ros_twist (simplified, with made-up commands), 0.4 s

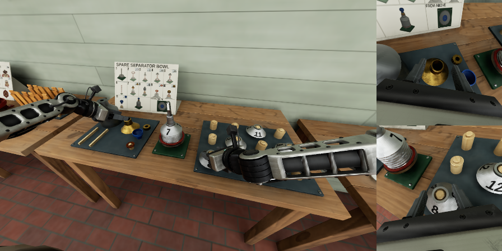R 449 4 57, 62 45 -64, 58 -81 0, 57. L 544 458 91, 67 -35 -65, -46 -89 1, 60. Camera 123 20 445, 75 18 -63, 23 -97 0

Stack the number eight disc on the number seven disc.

right_twist: {linear: {x: -0.001, y: 0.000, z: -0.001}, angular: {x: 0.00, y: 0.00, z: 0.00}}
right_gripper: {position: 0.000}
left_twist: {linear: {x: 0.000, y: 0.000, z: 0.000}, angular: {x: 0.00, y: 0.00, z: 0.00}}
left_gripper: {position: 0.060}
